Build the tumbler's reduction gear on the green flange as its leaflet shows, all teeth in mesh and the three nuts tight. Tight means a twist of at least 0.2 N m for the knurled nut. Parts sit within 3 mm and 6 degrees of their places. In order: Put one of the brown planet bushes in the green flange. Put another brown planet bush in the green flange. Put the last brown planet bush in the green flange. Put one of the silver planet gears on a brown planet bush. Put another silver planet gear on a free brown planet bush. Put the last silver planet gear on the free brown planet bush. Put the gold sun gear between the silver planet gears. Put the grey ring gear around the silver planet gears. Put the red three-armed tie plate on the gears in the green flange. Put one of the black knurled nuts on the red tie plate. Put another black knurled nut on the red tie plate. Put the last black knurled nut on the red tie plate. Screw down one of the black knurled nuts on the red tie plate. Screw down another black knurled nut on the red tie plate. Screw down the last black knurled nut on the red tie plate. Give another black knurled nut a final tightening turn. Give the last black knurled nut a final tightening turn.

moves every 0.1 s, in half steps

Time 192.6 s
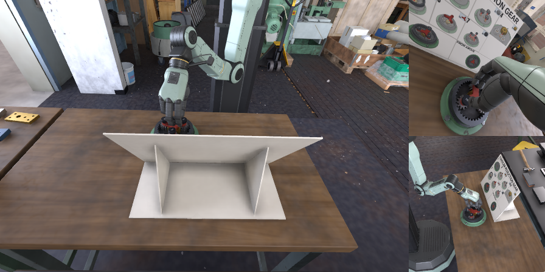C542 R481603390499600500479499402034t519530648i531583650m508582650r487549580e533594471

R507500514501464498500
R507500514501464498500
R507500514500464500500
R507502514500464500500
R507504514503464499500
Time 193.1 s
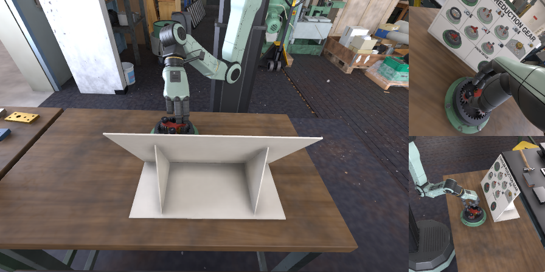C542 R483604394499600499514499401034t519530648i531583650m508582650r487549580e529593470

R505502509503474499500
R501500503
R500500500500498500500
hold
hold
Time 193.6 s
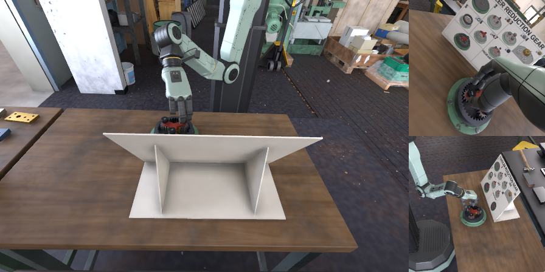C542 R484604395499600500526500404034t519530648i531583650m508582650r487549580e527593468

R500506500
R498512499501502498500
R498516499
R500516500
R501510503
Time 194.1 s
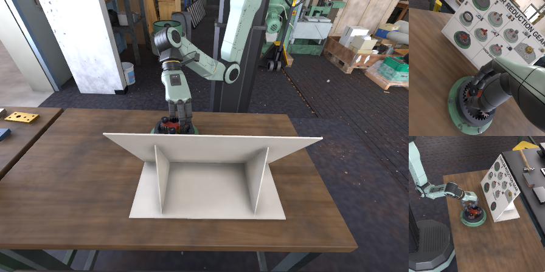C542 R484607395500600500526500403034t519530648i531583650m508582650r487549580e528593469

hold
R500500500
hold
Ri500501500
Rt500503500i500497500m500497500
R500502500t500504500i500496500m500495500
R500504500t500504500
Rt500504500i500496500m500495500
